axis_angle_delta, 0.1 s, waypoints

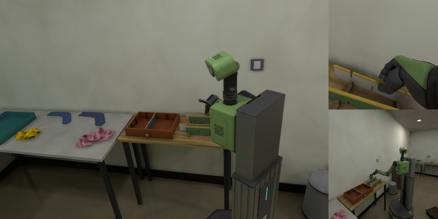R 565 -393 86, 33 7 -94, 47 -88 10, 14, tips 15 32 125, 24 61 125, 6 61 125, -10 40 66. Base. Camera -593 863 1068, 71 -52 -48, -64 -76 -12

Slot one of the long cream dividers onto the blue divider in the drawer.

position: 0.0 0.0 -1.4; rotation: 0.64 -0.76 0.14 0.6; gripper: 1.4; thumb: 0.0 0.0 0.0; index: 0.0 -0.1 0.0; middle: 0.1 0.0 0.0; ring: 0.0 0.0 -0.1
base: 0.0 0.0 0.0
